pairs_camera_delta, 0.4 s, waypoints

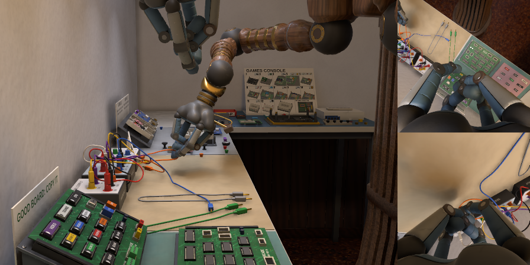R -64 71 1399, -46 89 2, -83 -42 -35, 0, tips 0 21 147, -2 1 163, 0 -23 107, -13 4 177. L -10 -127 799, 21 86 47, 97 -11 -22, 0, tips 0 -20 148, 20 0 179, 0 24 107, -20 0 179. Base. Camera 383, 0 -98 -18

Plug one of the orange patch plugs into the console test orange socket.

R: position x=-2 y=+4 z=-1 rotation rx=+0.4 ry=+5.8 rz=-0.5 thumb thumb_x=+0 thumb_y=+5 thumb_z=-6 index index_x=-15 index_y=-1 index_z=-14 middle middle_x=+0 middle_y=-2 middle_z=+6 ring ring_x=+15 ring_y=-4 ring_z=-10 | L: position x=+0 y=+0 z=+0 thumb thumb_x=+0 thumb_y=-6 thumb_z=-5 index index_x=+0 index_y=+0 index_z=+0 middle middle_x=+0 middle_y=+1 middle_z=+6 ring ring_x=+1 ring_y=+0 ring_z=+0 | base forward=+0 left=+0 turn_left=+0.0
